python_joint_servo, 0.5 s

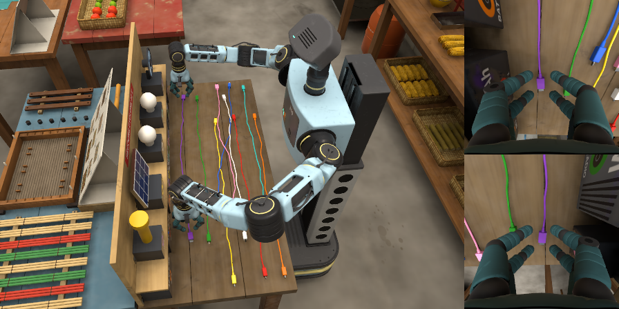R joints 38 52 -24 80 57 -102 7, 501 -437 63, 0 0 -100, 100 -1 0, 25, tips 19 -21 131, 19 21 131, -19 21 131, -19 -21 131. L joints 104 47 -122 97 97 -68 49, 491 237 61, 0 0 -100, -100 -6 0, 25, tips 19 21 131, 19 -21 131, -19 -21 131, -19 21 131. Torso joints 651. Base. Camera 398 857 1229, -6 -61 -79, -100 10 0
right.servo_j([0.655, 0.909, -0.417, 1.393, 0.992, -1.786, 0.115])
right.gripper.move(0.025)
right.move_thumb(0.019, -0.021, 0.131)
right.move_index(0.019, 0.021, 0.131)
right.move_middle(-0.019, 0.021, 0.131)
right.move_ring(-0.019, -0.021, 0.131)
left.servo_j([1.815, 0.824, -2.127, 1.695, 1.700, -1.181, 0.859])
left.gripper.move(0.025)
left.move_thumb(0.019, 0.021, 0.131)
left.move_index(0.019, -0.021, 0.131)
left.move_middle(-0.019, -0.021, 0.131)
left.move_ring(-0.019, 0.021, 0.131)
torso.move(0.651)
base.move(0.000, 0.000, 0.000)

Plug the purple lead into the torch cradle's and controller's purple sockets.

right.servo_j([0.599, 0.862, -0.430, 1.323, 0.943, -1.678, 0.177])
right.gripper.move(0.013)
right.move_thumb(0.019, -0.014, 0.131)
right.move_index(0.019, 0.014, 0.131)
right.move_middle(-0.019, 0.014, 0.131)
right.move_ring(-0.019, -0.014, 0.131)
left.servo_j([1.730, 0.772, -2.170, 1.633, 1.659, -1.076, 0.927])
left.gripper.move(0.014)
left.move_thumb(0.019, 0.014, 0.131)
left.move_index(0.019, -0.014, 0.131)
left.move_middle(-0.019, -0.014, 0.131)
left.move_ring(-0.019, 0.014, 0.131)
